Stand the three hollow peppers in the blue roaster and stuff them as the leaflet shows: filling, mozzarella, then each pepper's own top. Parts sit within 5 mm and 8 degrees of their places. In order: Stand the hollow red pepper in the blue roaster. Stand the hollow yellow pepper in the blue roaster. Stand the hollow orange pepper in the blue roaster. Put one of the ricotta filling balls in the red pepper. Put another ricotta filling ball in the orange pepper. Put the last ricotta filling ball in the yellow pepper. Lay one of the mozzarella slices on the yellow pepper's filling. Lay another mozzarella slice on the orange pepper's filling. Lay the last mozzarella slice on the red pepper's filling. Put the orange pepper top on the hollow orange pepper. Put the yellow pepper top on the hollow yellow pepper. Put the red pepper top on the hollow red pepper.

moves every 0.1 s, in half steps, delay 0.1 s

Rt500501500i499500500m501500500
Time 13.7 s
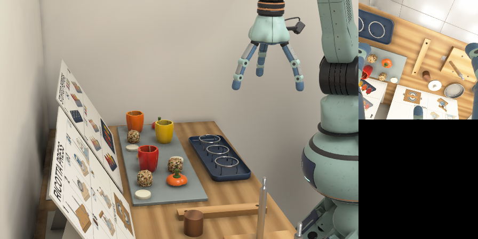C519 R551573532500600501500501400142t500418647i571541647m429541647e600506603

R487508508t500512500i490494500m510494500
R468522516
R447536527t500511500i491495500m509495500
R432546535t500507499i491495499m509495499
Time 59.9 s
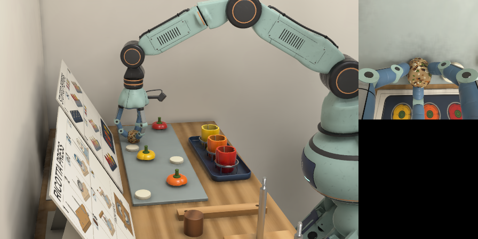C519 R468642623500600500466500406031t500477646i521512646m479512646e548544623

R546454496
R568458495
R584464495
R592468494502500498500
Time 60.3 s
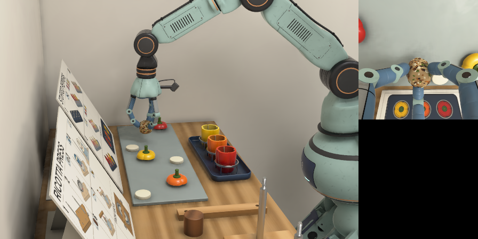C519 R482631621499600500466500406031t500477646i521512646m479512646e560528622

R594470491
R594472491
R594472491
R592472492
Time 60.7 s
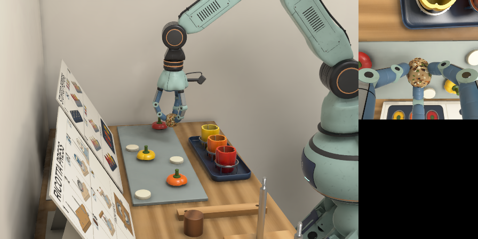C519 R500626620499600501466500406031t500477646i521512646m479512646e572518622

R590472494
R582474495
R570478495
R554484495
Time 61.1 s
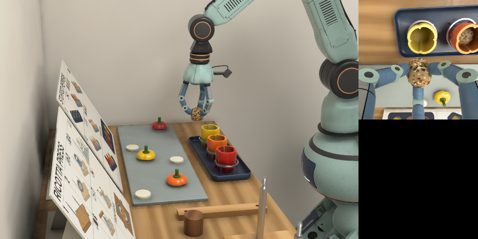C519 R521620618499600501466500406031t500477646i521512646m479512646e592506622

R530492496
hold
hold
hold
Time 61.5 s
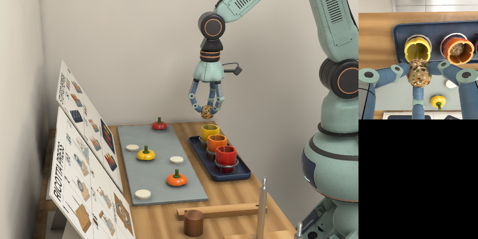C519 R525619618500600501466501406031t500477646i521512646m479512646e596505622

R508516503
R515534506
R513544504
R508544503
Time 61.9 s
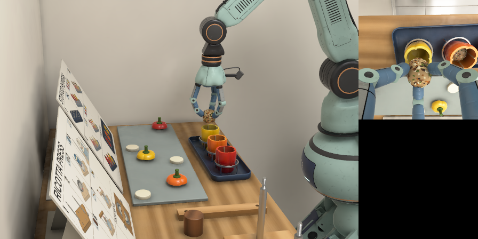C519 R527624618500600501466501406031t500477646i521512646m479512646e594506622

R504536501
R502526500
R502514500
hold
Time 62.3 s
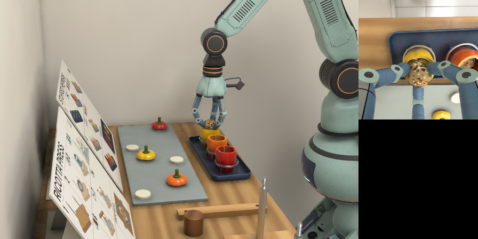C519 R528631618500600501466501406031t500477646i521512646m479512646e590507622

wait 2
Rt500503499i496497498m505497498
Rt500501500i499500500m501500500
Rt500498500i502501500m498501500
Rt500497500i503502500m497502500
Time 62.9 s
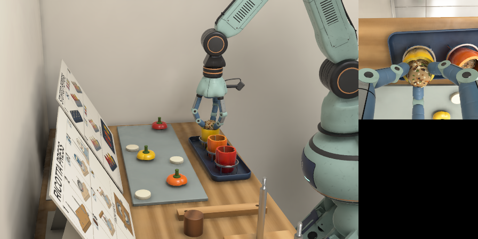C519 R528631618500600501466501406032t500477646i521512646m479512646e590507622

hold
Rt500498500i501501500
Rt500498500m499501500
Rt500498500i501500500m499501500
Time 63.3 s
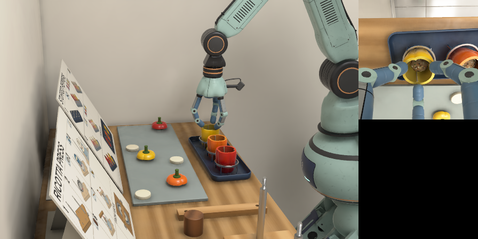C519 R528631618500600501466501406038t500474646i524514646m476514646e590507622

hold
hold
Rt500499500
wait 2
R490482497500498500500t500494500i506504500m494503500
R473468496500494500500
R446474491498486500500
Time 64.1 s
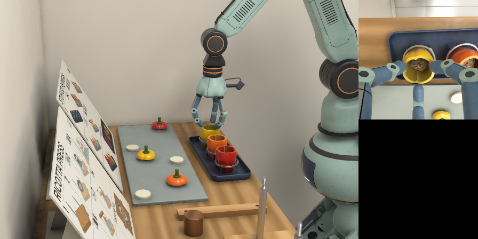C519 R527629618500600501467501406043t500470646i526514646m475515646e590507622

R425492486498480500500
R411504482500478500500
R405508481500476500500
R403510483500476502500
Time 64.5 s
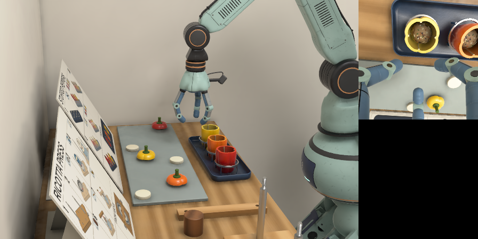C519 R509627615501600500482500402054t500465646i531518646m470518646e577514620

R405510483500476502500
R405510481500476502500
R407510482498476502500
R409510484498478502500
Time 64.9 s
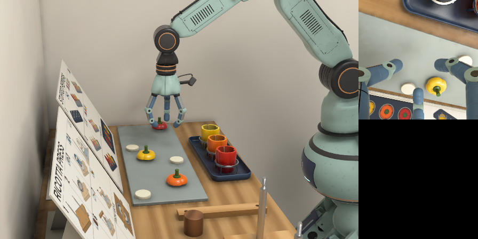C519 R491628612501600500498500400054t500465646i531518646m470518646e566523619

R415510485500480502500
R427508486500482502500
R444506489498486502500
R469504494498492502500
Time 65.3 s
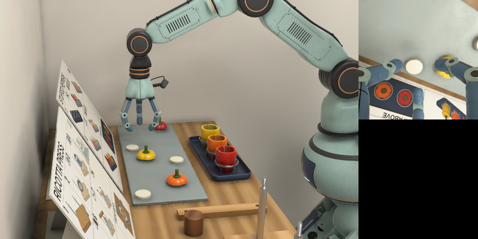C519 R472630608501600500514500401054t500465646i531518646m470518646e553537617

hold
hold
hold
R500520498t500502500i497498500m502499500
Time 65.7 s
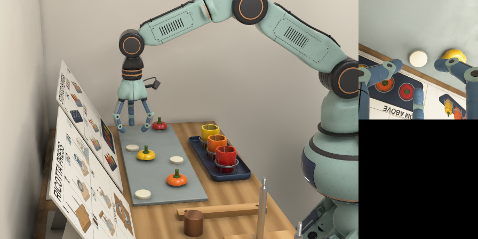C519 R468631608500600499518499402054t500465646i531518646m470518646e550541616

R500544498m504498499
R500554498502500500500m502499500
R500556498t500502500i497498500m503498500
R500546500t500499501i501500501m499500501
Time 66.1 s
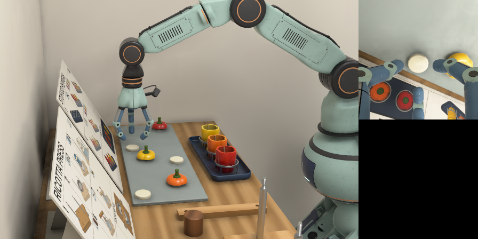C519 R468638607500600500517500402049t500467646i528516646m472516646e548544616

R500534500t500503499i496498499m504498499
R500516500t500499500i501501500m499500500
R500506500
Rt500499501i502501501m498501501
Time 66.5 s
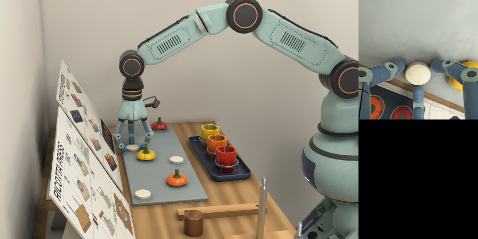C519 R468646607500600500517500402045t500469646i526515646m474515646e547547615

Rt500505501i496498501m504498501
Rt500511500i491494500m510495500
Rt500503499i497498499m504498499
Rt500506498i492495497m508495497
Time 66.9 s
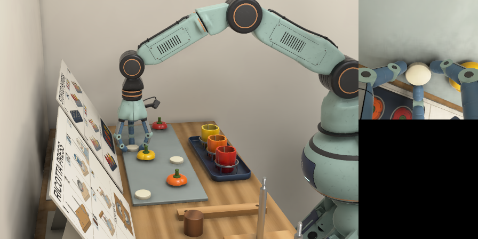C519 R468646607500600500517500402036t500474647i523513647m477513647e547547615

Rt500502499i498499499m502499499
Rt500506499i493496498m506496498
Rt500509498i490495497m510495497
Rt500509497i489494496m512494496
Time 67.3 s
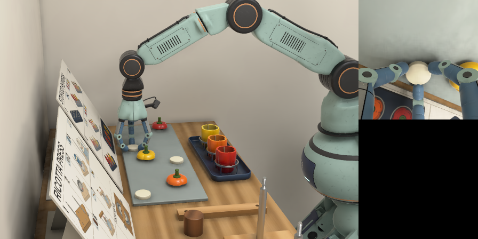C519 R468646607500600500517500402033t500475646i522512646m479512646e547547615

hold
hold
R510480503
R525460505
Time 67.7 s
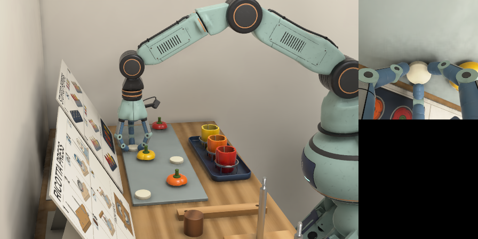C519 R468646607500600500518500402031t500476646i521512646m480512646e547547615

R547454508
R570456511
R585460515
R591466516
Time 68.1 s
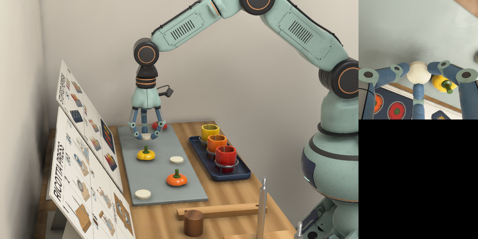C519 R481636609500600500518500402031t500476646i521512646m480512646e555534617

R591468516
R591468516
R595468517
R595470515
